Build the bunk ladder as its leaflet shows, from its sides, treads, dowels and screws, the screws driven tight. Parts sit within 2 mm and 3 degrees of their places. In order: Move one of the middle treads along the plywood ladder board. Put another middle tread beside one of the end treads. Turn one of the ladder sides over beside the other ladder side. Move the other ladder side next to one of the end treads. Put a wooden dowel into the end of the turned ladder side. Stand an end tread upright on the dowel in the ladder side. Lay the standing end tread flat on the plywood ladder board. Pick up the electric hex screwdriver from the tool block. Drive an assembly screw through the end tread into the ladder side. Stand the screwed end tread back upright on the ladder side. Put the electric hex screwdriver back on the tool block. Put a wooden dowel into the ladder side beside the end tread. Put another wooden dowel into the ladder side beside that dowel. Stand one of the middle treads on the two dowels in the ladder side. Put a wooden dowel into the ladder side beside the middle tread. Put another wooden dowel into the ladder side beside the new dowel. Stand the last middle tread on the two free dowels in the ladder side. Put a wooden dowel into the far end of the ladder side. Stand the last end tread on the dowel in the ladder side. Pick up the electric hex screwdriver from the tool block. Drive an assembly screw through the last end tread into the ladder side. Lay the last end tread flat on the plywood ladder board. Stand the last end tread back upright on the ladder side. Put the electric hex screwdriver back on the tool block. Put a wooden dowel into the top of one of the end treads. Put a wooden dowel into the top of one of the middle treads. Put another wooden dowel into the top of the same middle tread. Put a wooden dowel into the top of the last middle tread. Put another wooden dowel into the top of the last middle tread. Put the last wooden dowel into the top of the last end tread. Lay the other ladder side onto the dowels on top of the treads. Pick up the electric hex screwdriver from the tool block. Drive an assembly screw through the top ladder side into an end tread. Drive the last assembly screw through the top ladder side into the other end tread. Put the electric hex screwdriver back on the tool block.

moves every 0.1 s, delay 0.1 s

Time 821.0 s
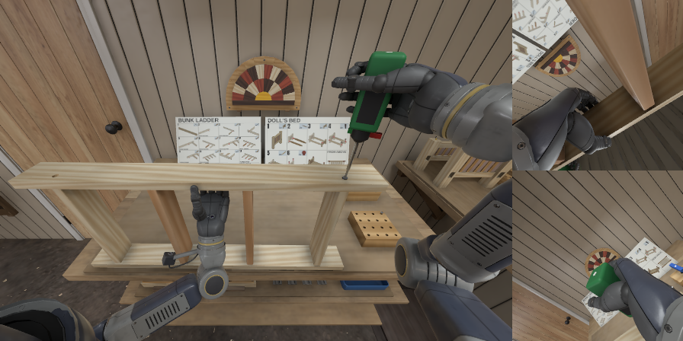C537 R537517330415502552552497585002t513526627i523548613m504538606r488548617l460576604e583592295 L470567329498400500502500400063t515492624i521414625m504414625r487414622l473420609e410627266 E512536

hold
R501506502
hold
hold
hold
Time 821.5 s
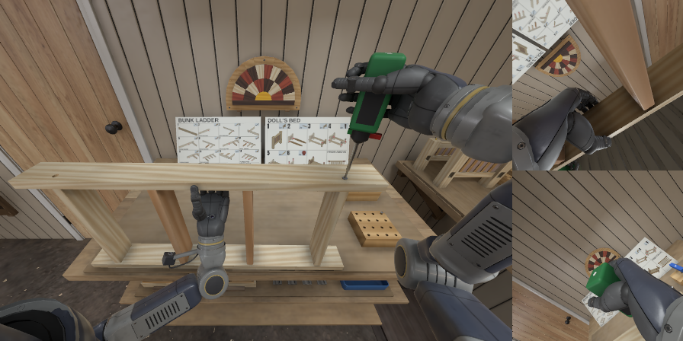C537 R537517330415502552552497585002t513526627i523548613m504538606r488548617l460576604e583593294 L470567329498400500502500400063t515492624i521414625m504414625r487414622l473420609e410628266 E512536

R501506501
hold
hold
R501505501
hold
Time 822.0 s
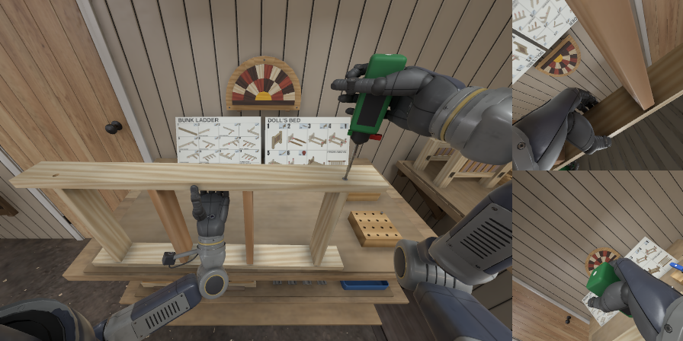C537 R536518330414501551551497586001t512525627i523546613m504536604r488545616l460576604e583594294 L470567329498400500502500400063t515492624i521414625m504414625r487414622l473420609e410627265 E512536

hold
Lt505437474m500520496r501508500
R502506501
hold
hold
hold
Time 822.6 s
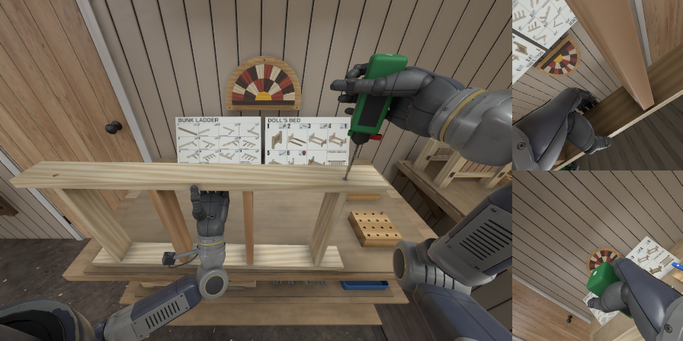C537 R536518330414501551551496586002t512525627i523546612m504536604r488545616l460576604e583594294 L470567329498400500502500400063t515492624i520414625m503414625r487414622l473420609e410627265 E512536

hold
hold
hold
hold
hold
hold
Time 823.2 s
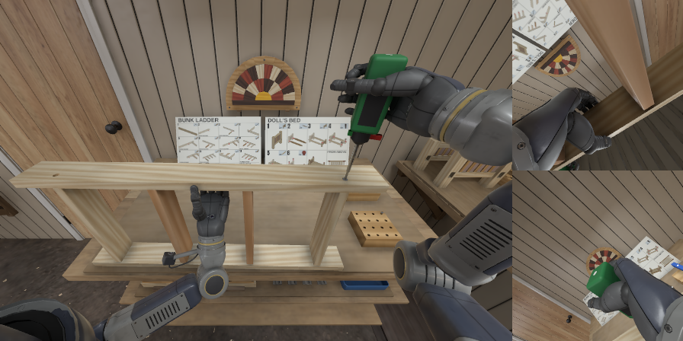C537 R536518330414501551551496586002t513525627i523546612m504536604r488545616l460576604e583594294 L470567329498400500502500400063t515492624i520414625m503414625r487414622l473420609e410627265 E512536

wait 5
R502505501500505502500
R502505501500504502500
R502504500500503502500
R501503500499501501500
R501501499499499501500
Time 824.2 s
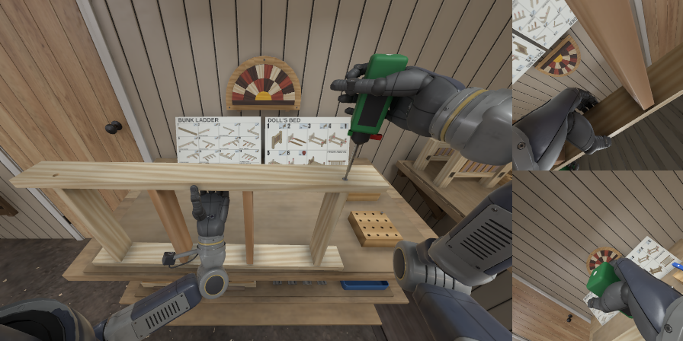C537 R536518330413502549549496587001t513525627i523546612m504536604r488545616l460576604e583594294 L470567329498400500502500400063t515492624i520414625m503414625r488414622l473420609e410627265 E512536

R501500498500498501500
R500498497500497501500
R500495496500497500500
R500491496500497500500
R500485496
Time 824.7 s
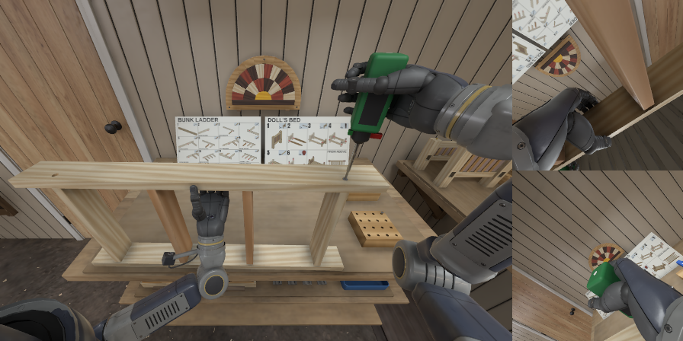C537 R536517329410502544543497590001t512525627i523546612m504536604r488545616l460576604e583593294 L470567329498400500502500400063t515492624i520414625m503414625r488414622l473420609e410627265 E512536

R501482498
R504483504501503500500
R508488511503505500500
R514498520505508500500
R520510528505511501500e503527491
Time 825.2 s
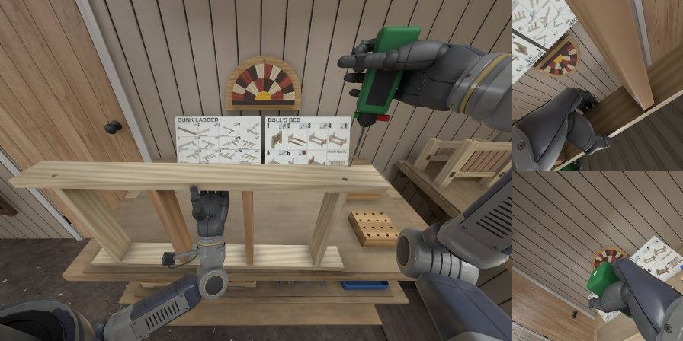C537 R538509333412500547547494588001t512525627i523546612m504536604r488545616l460576604e583589295 L470567329498400500502500400063t515492624i520414625m503414625r488414622l473420609e410627265 E512536

R524519531505513502500
R527524531504513501500
R528528528503512500500
R529531525502510500500 Lt504437474
R529533521502509500500
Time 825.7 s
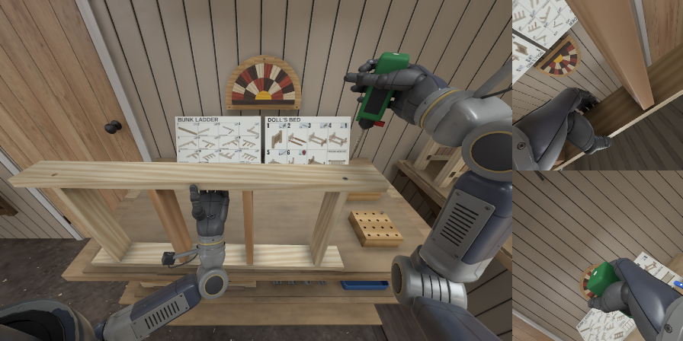C537 R552522351424494565565489575001t512525627i523546612m504536604r488545616l460576604e582607286 L470567329498400500502500400063t515492624i520414625m503414625r488414622l473420609e410627265 E512536

R530535519501508500500
R531536517500506500500
R531536515500505499500
R532536512500504499500e502522475
R532537511499503500500e503518476
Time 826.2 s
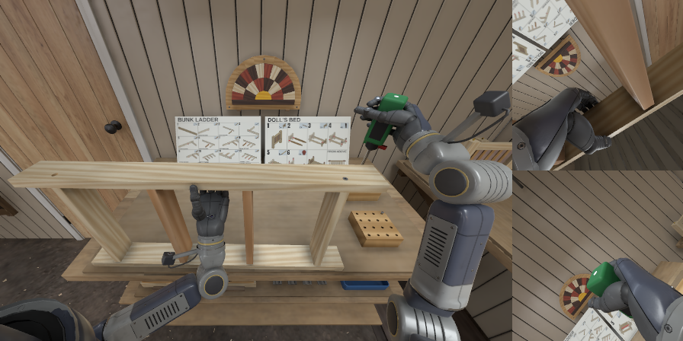C537 R569541362433493574574488566001t512525627i523546612m504536604r488545616l460576604e581622273 L470567329498400500502500400063t515492624i520414625m503414625r488414622l473420609e409627265 E512536

R534537510498502500500
R534536509498502500500
R535535508497502500500
R535534507497501500500
R536533507496501500500
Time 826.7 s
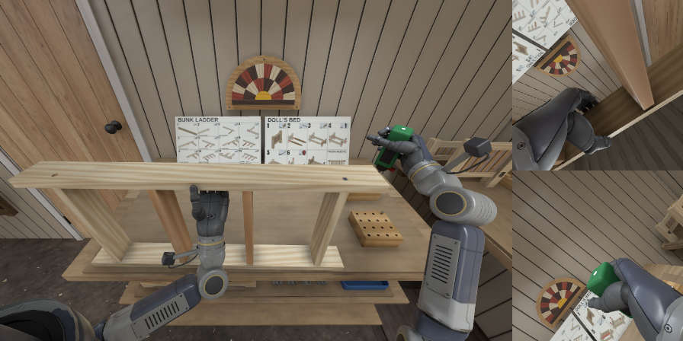C537 R588562368435496576576490564001t512525627i523546612m504536604r488545616l460576604e582628264 L470567329498400500502500400063t515492624i520414625m503414625r488414622l473420609e409627265 E512536

R536533507496501500500
R536532507495500500500
R533529506495500500500
R525520504496501500500
R515512502
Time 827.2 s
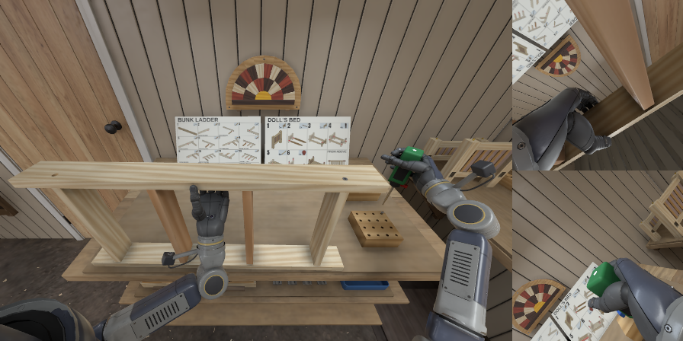C537 R607581372436501577577496564001t512525627i523546612m504536604r488545616l460576604e586628261 L470567329498400500502500400063t515492624i520414625m503414625r488414622l473420609e409627265 E512536

R507504499
R502500498499500500500
hold
hold
hold
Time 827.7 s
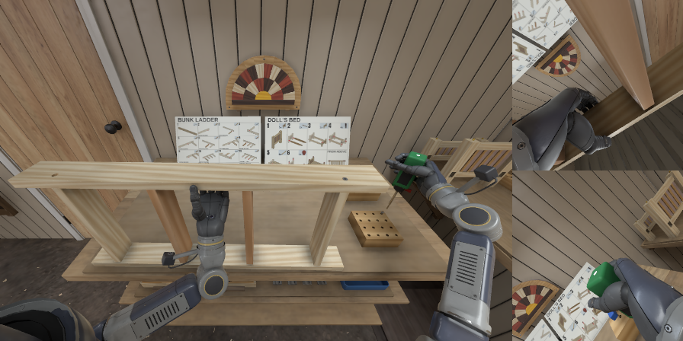C537 R609582372436502577577497564001t512525627i523546612m504536604r488545616l460576604e587627261 L470567329498400500502500400063t515492624i520414625m503414625r488414622l473420609e409627265 E512536

hold
R499498499
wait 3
R499505499501500500500
R498512500
R498512500501500500500
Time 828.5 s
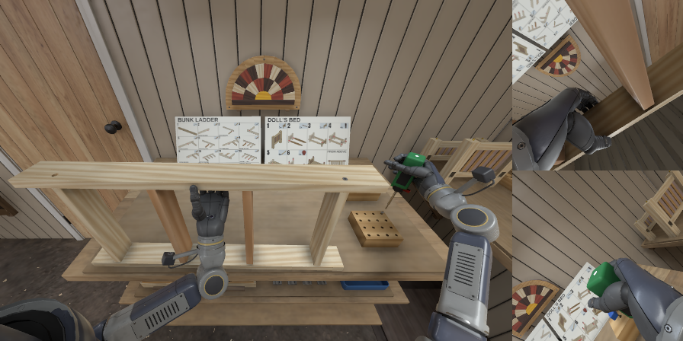C537 R609585373436501577577497564001t512525627i523546612m504536604r488545616l460576604e585628261 L470567329498400500502500400063t515492624i520414625m503414625r488414622l473420609e409627265 E512536

R499507500
R500505499 Lt503437474m501520496r500508499
R500503498
R500502498
R500501499
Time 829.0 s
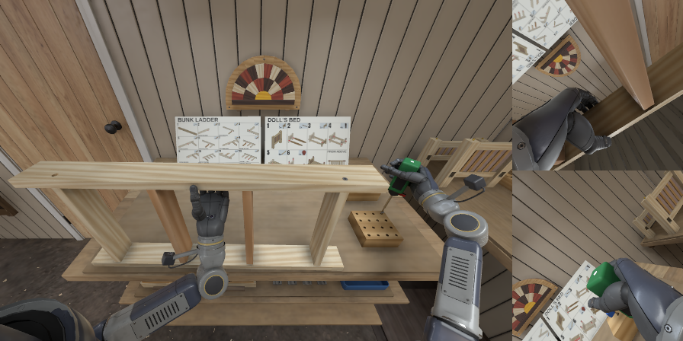C537 R608588373436500577577496564001t512525627i523546612m504536604r488545616l460576604e584629260 L470567329498400500502500400063t515492624i520414625m504414625r487414621l473420609e409627265 E512536

R500502499
R500503499
R500504499
R500505499
hold
hold
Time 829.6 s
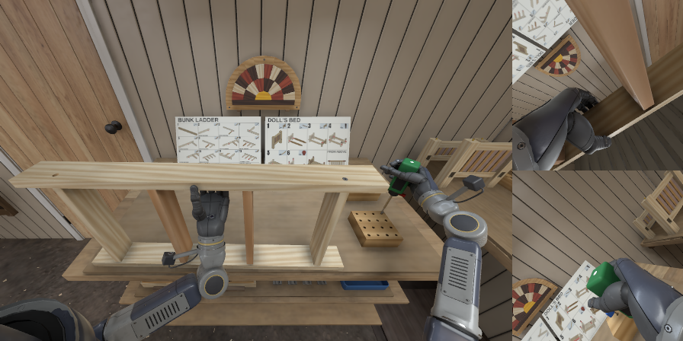C537 R608588373436501577577495564001t513525627i523546612m504536604r488545616l460576604e584630260 L470567329498400500502500400063t515492624i520414625m504414625r487414621l473420609e410627265 E512536

hold
hold
hold
hold
hold
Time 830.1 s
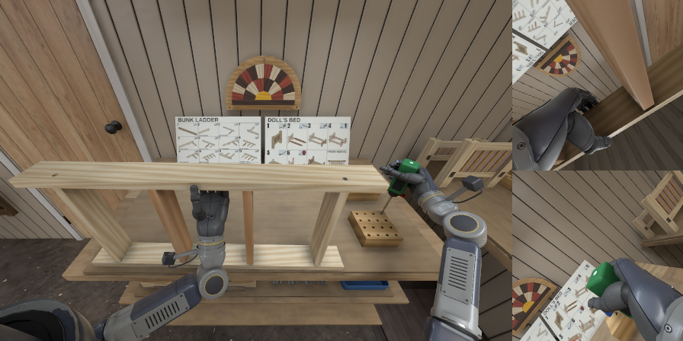C537 R608589373436501577577496564001t512525627i523546612m504536604r488545616l460576604e584630260 L470567329498400500502500400063t515492624i520414625m504414625r487414621l473420609e410627265 E512536

hold
hold
R500499499
R500496499
R500490499
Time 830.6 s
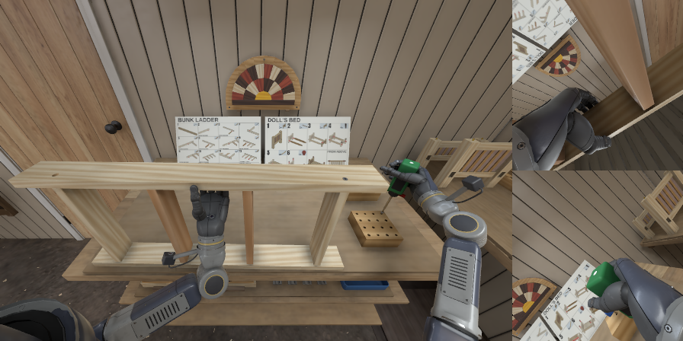C537 R608589373436501577577496564001t512525627i523546612m504536604r488545616l460576604e584629260 L470567329498400500502500400063t515492624i520414625m504414625r487414621l473420609e410627265 E512536

R500482498e508495503
R500475498
R501472498
R500470498
R500469498
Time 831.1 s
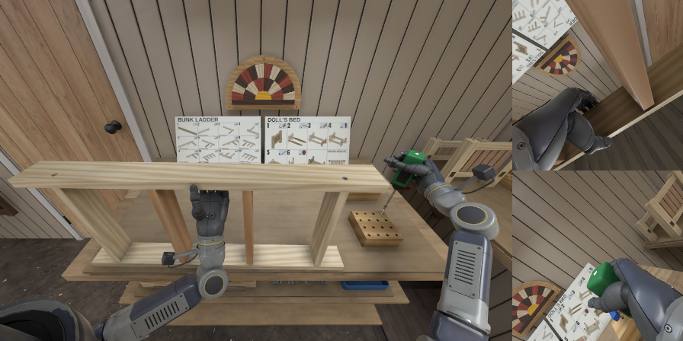C537 R609576373436500577577496564001t512525627i523546612m504536604r488545616l460576604e588625263 L470567329498400500502500400063t515492624i520414625m504414625r487414621l473420609e409627265 E512536

R500470499
R500473499
R500480498
R500487498
R500493498
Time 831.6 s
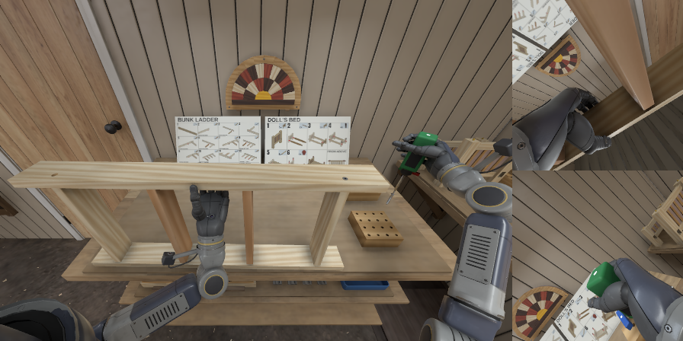C537 R609565373436500577577496564001t512525627i523546612m504536604r488545616l460576604e592620267 L470567329498400500502500400063t515492624i520414625m504414625r487414621l473420609e409627265 E512536

hold
hold
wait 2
R500499499 L500498498
Re500497498 Le502496499
Re499495497 Le501493499
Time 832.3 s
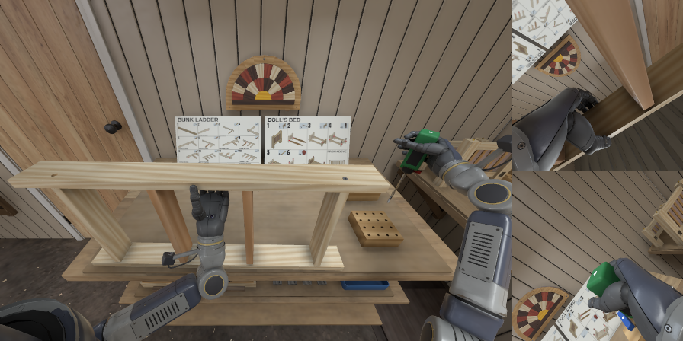C537 R609565373436500577577496564001t512525627i523546612m504536604r488545616l460576604e592621267 L470568329498400500502500400063t515492624i520414625m504414625r487414621l473420609e409628264 E512536

Re498494496 Le501491500
Re497494496 Le501490500
Re496492496 L500499499e501488499
Re495491495 Le502487499
R500500498e495490495 Le502485500
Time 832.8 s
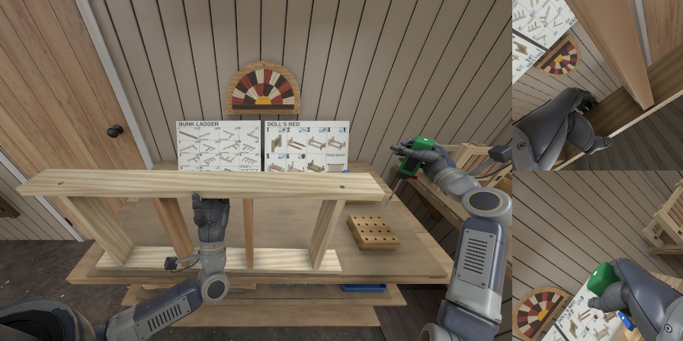C537 R609571373436500577577496564001t512525627i523546612m504536604r488545616l460576604e590624265 L470574329498400500502500400063t515492624i520414625m504414625r487414621l473420609e409627264 E512536

Re495489494 Le502484500
Re494488494 Le502483500
R499499499e494487494 Le503483499
Re494486494 Le504483499
Re495485494 Le504482500
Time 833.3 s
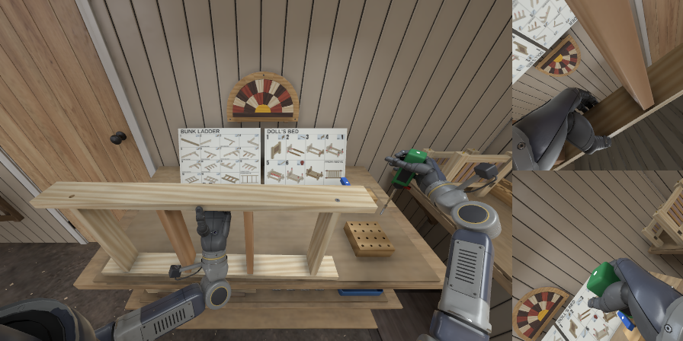C537 R608582373436500577577496564001t512525627i523546612m504536604r488545616l460576604e586628261 L470584329498400500502500400063t515492624i520414625m504414625r487414621l473420609e410628264 E512536

Re494485495 Le505482500
Re494484495 Le505483500
Re495484495 Le506483500
Re495484495 Le506483500
Re495483496 Le506484499
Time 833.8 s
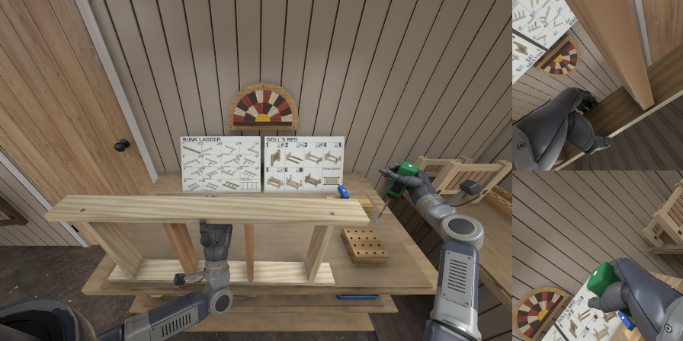C537 R609594373436500577577496564001t512525627i523546612m504536604r488545616l460576604e583631258 L470596329498400500502500400063t515492624i520414625m504414625r487414621l473420609e412629264 E512536

Re495483496 Le507484499
Re496483497 Le507484500
Re496483497 Le507484500
Re496482497 L500498499e508485499
Re496482498 Le509485499
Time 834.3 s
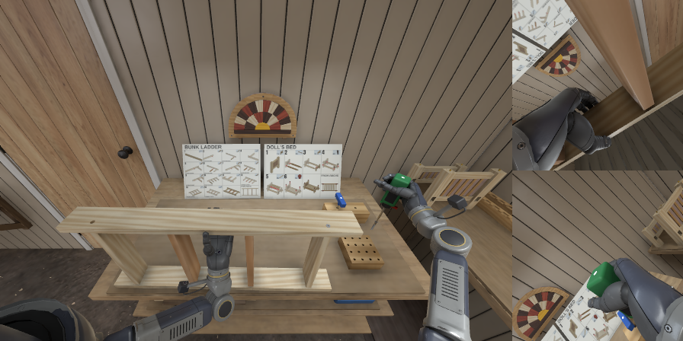C537 R608605373436500577577496564001t512525627i523546612m504536604r488545616l460576604e580633255 L470607329498400500502500400063t515492624i520414625m504414625r487414621l473420609e415631264 E512536

Re497484499 Le508487499
R500498498e498487499 Le506490499
Re499490500 Le505492500
R500498499e499491501 Le504493500
Re500493501 L500497499
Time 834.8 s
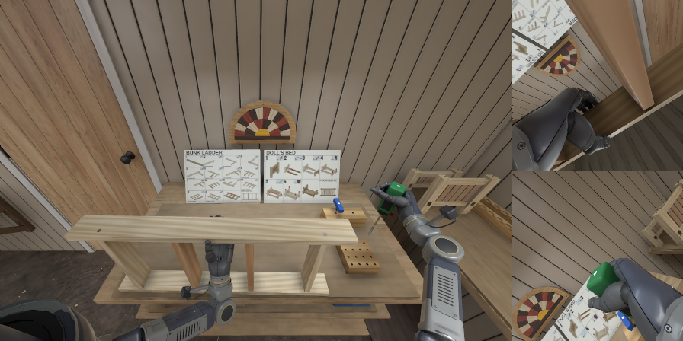C537 R609613373436500577577496564001t512525627i523546612m504536604r488545616l460576604e578635254 L470615329498400500502500400063t515492624i520414625m504414625r487414621l473420609e418633264 E512536

hold
hold
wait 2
R501497498
R502498496 L502498499 B500500502
R504498495 L503498499500500500500 B500499504
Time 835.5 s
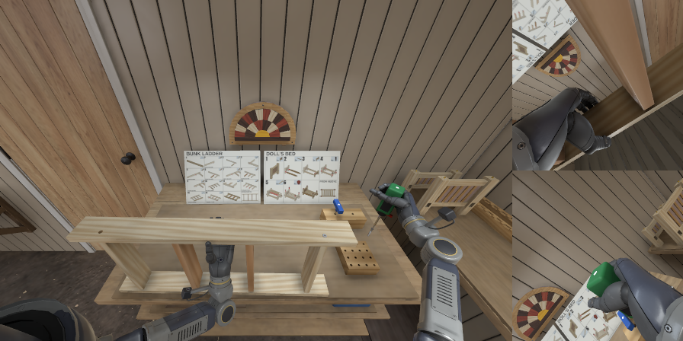C537 R609613373436500577577496564001t512525627i523546612m504536604r488545616l460576604e578634254 L470615329498400500502500400063t515492624i520414625m504414625r487414621l473420609e419633263 E512536

R506498493500502500500 L505498500500501500500 B500499507
R509498491 L506497500500501500500 B500499509
R510499490499502499500 L508497500499502500500 B501499510
R511499489499503499500 L509498501499502500500 B501499512
R512499487500503500500 L510498501500502500500 B501499514
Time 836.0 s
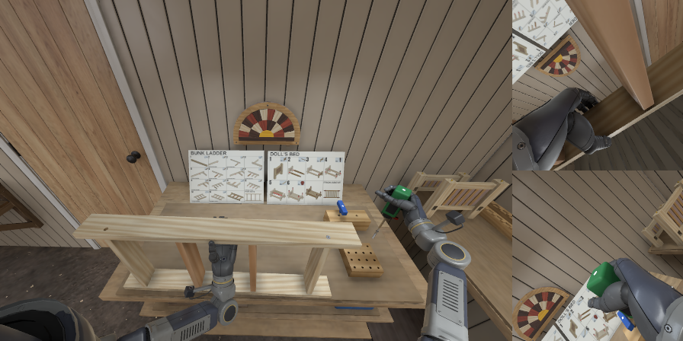C537 R613613369439501579579496561001t512525627i523546612m504536604r488545616l460576604e578635252 L473615330497400501499499400063t515492624i521414625m504414625r487414621l473420609e420634264 E512536

R514498485500503500500 L511498501500503500500 B500499516
R516498483500503500500 L512498501500503500500 B500498517
R516499482500504500500 L513498501500503500500 B501498519
R518498481500504499500 L514497501499504500500 B501498520
R518498481499504499500 L515498502499504500500 B501498521
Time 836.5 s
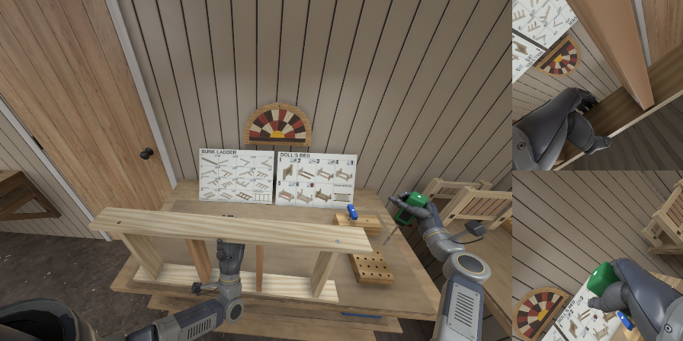C537 R622613361444500583583496556001t512525627i523546612m504536604r488545616l460576604e577636249 L479615331497400500492500400063t515492624i520414625m504414625r487414621l473420609e424635266 E512536

R518499479500504500500 L515498501500504500500 B501498522
R518499477500504500500 L515498500500504500500 B501498523
R519499476500505500500 L516498501500504500500 B501497523
R518498476500505500500 L516498501500504500500 B501497523
R518499476499505500500 L517498500500504501500 B501498524
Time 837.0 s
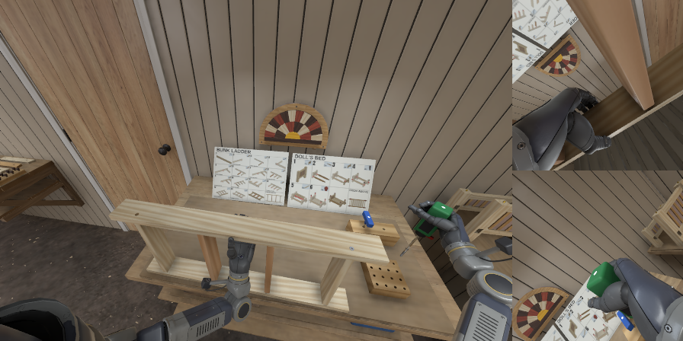C537 R632613350452500588587496548001t512525627i523546612m504536604r488545616l460576604e576638245 L488615333497400500484500401063t515492624i521414625m504414625r487414621l473420609e429637268 E512536

R518498475499505499500 L517498500499505501500 B501498524
R516498475500504499500 L516498499499505500500 B501497524
R516499475500504500500 L516498499500504500500 B501497523
R516499476500504500500 L516498499500504500500 B500498523
R515498476500505500500 L516498498500504500500 B500498522
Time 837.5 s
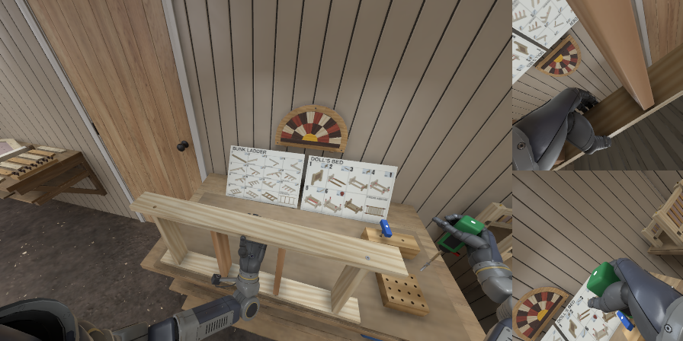C537 R642613337459500591591496541001t512525627i523546612m504536604r488545616l460576604e575639242 L496615333497400501475500403063t515492624i521414625m504414625r487414621l473420609e433637271 E512536

R513498477500504500500 L515498498500504500500t502437474i500537492 B501498521
R512498477500504500500 L514498498500504500500 B501498520
R512499479499504499500 L513498498500503501500e506496509 B501498519
R511499480499503499500 L512498498500503501500 B501498518
R509498482500503500500 L511498498500503500500 B501498516
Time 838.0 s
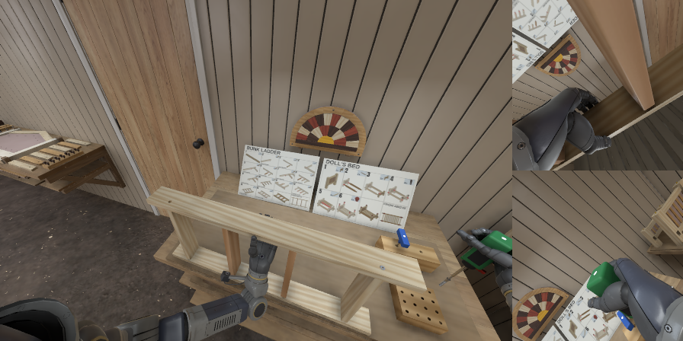C537 R650613325467501594594496533001t512525627i523546612m504536604r488545616l460576604e574640239 L505616333498400501466500406063t515492624i521414625m504414625r487414621l473420609e437637276 E512536

R508499484500503500500 L510498498500502500500 B500499514
R507498485500502500500 L508498497500501500500 B500499512
R505498486500502500500 L507498497500501500500 B500499511
R504499489 L506498498500501500500 B501499509
R503499492499501500500 L504498498 B501499507
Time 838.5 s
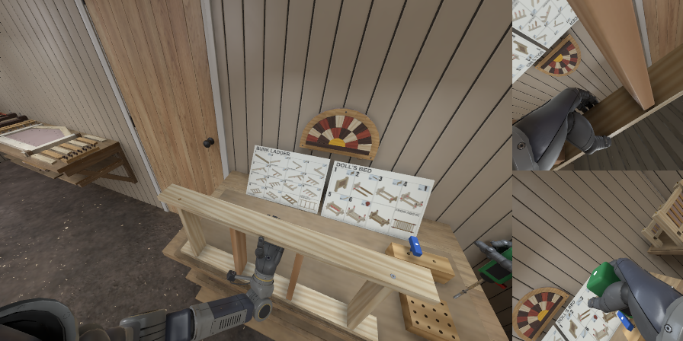C537 R654613319471500596596496529001t512525627i523546612m504536604r488545616l460576604e573640238 L509616332497400501463500407063t515492624i521414625m504414625r487414621l473420609e440636278 E512536

R502499495 L502498499500500501500 B500500505
R501499496 L501498499
R499499497500501499500
hold
hold
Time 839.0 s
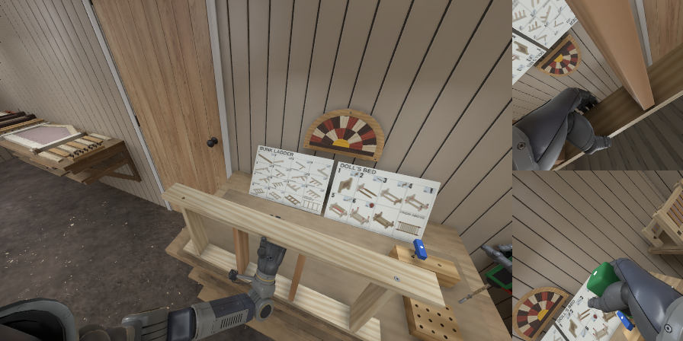C537 R655613317473500596596496527001t512525627i523546612m504536604r488545616l460576604e573640237 L510616332498400501461500408063t515492624i521414625m504414625r487414621l473420609e440636278 E512536

R500498499
hold
hold
hold
R494492499497499500500 L499498499500500500500
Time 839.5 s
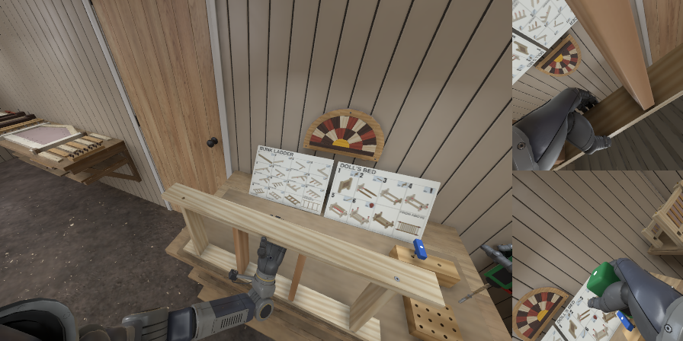C537 R655613317472501596596496528001t512525627i523546612m504536604r488545616l460576604e573640237 L510616332498400501461500408063t515492624i521414625m504414625r487414621l473420609e440636278 E512536

R488485500495497500500
R479473501491494500500
R472464502487491500500
R468459502486490499500
R466458501486490499500
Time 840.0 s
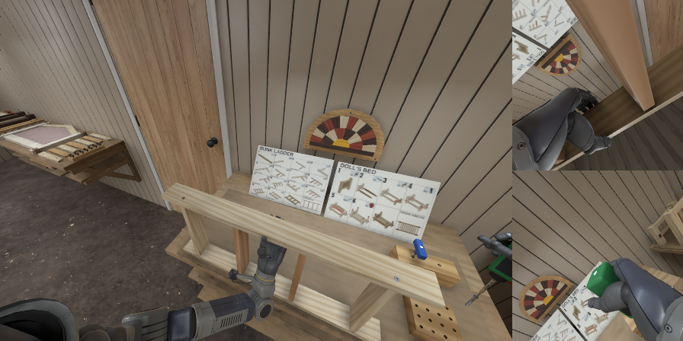C537 R643599318461517591592502539001t512525627i523546612m504536604r488545616l460576604e579638239 L510616332498400501461500408063t514492624i521414625m504414625r487414621l473420609e440636278 E512536

R466457500487491499500
R465457500489491498500
R464458501490490497500
R464459502491490497500
R464459502493490497500
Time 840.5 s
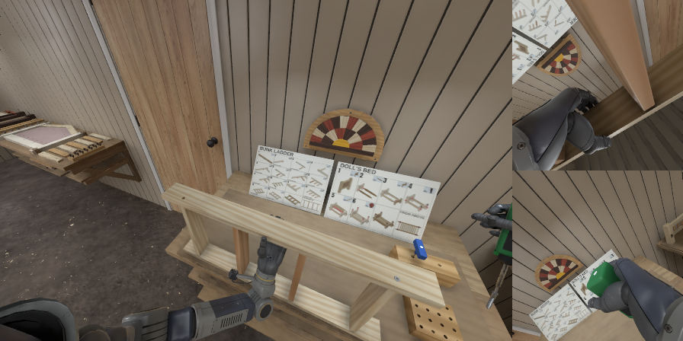C537 R623578319448536578585508553001t512525627i523546612m504536604r488545616l460576604e596628246 L510616332498400501461500408063t514492624i521414625m504414625r487414621l473420609e440636278 E512536

R463460502494490496500e531470516
R462461502495491496500e528468517
R461461503496491495500e528465514
R459463505497491495500e530462505
R459465506498491495500e531459498 Lt504437474
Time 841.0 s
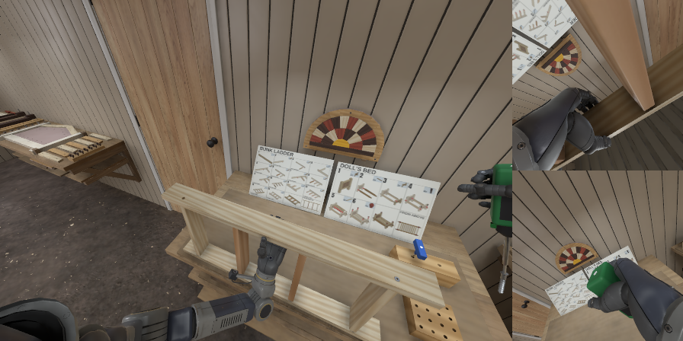C537 R602558321439546565575507565001t512525627i523546612m504536604r488545616l460576604e612610253 L510616332498400501461500408063t514492624i521414625m504414625r487414621l473420609e440636278 E512536

R458467507499492495500e525460503
R457469509499492495500e515462516
R455472511500492495500e506466524
R454475513501493495500
R453477515502493496500
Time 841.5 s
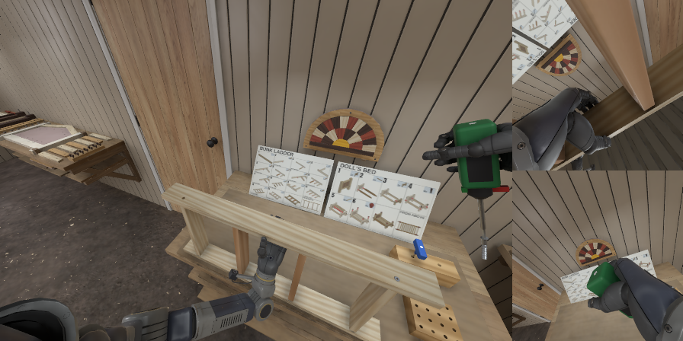C537 R579543326435552556565501576001t512525627i523546612m504536604r488545616l460576604e619589262 L510616332498400501461500408063t515492624i521414625m504414625r487414621l473420609e440636278 E512536

R453480516502494497500
R453483516502494497500
R452485517503495497500e487479526
R452488518503495498500e484482525
R452491518503496499500e481485525
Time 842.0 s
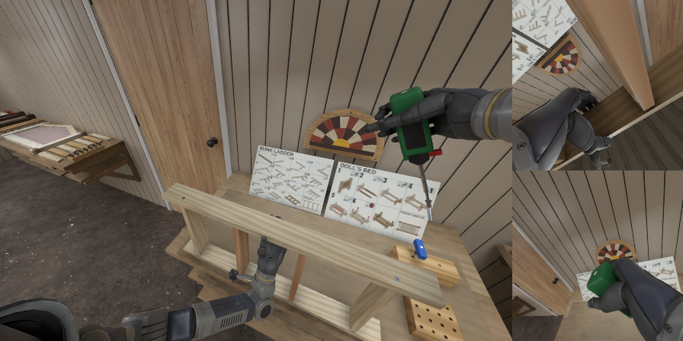C537 R553535336432553551557494582001t512525627i523546612m504536604r488545616l460576604e611577277 L510616332498400501461500408063t515492624i521414625m504414625r487414621l473420609e440636278 E512536

R451493519503497499500e479488525
R451495519503497500500e476488524
R451497518503497501500e472493524
R451498518503498501500e468500525
R451500518503498502500e468501522
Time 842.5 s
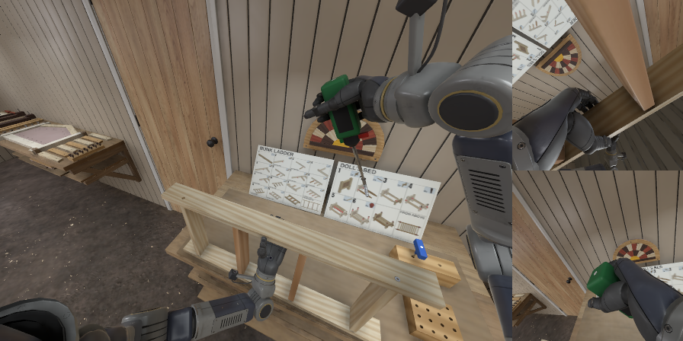C537 R526533347428549550552490585001t512525627i523546612m504536604r488545616l460576604e597572291 L510616332498400501461500408063t514492624i521414625m504414625r487414621l473420609e440636278 E512536

R451502517503498503500e469498518
R451502515503499504500e469499516
R450503514503500504500e468501515
R450505513503500504500e468503513
R450505513503499505500e466503511
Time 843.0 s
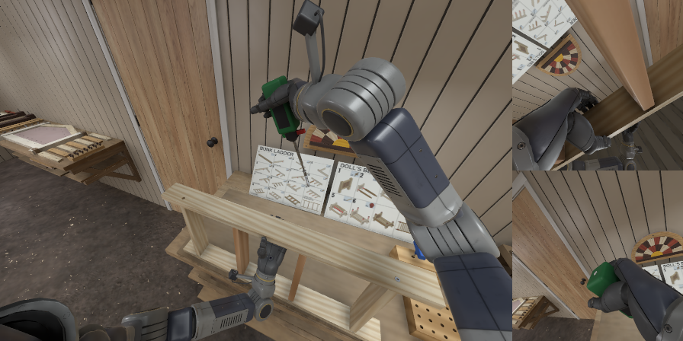C537 R498535357424541550551489585001t512525627i523546612m504536604r488545616l460576604e579572299 L510616332498400501461500408063t514492624i521414625m504414625r487414621l473420609e440636278 E512536

R450506512503500506500e467505509
R449507510503500507500e465506507
R449507508503500507500e462506506
R449508507503501508500e461505504
R449507506503501509500e461506501
